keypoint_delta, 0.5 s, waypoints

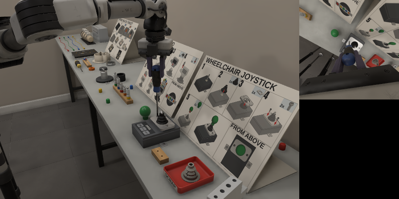R 12 308 858, 0 100 0, 95 0 -32, 31. Base. Camera 541, -2 43 90, 100 4 0

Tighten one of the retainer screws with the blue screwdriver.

R501498499513499506489499496 B500500500
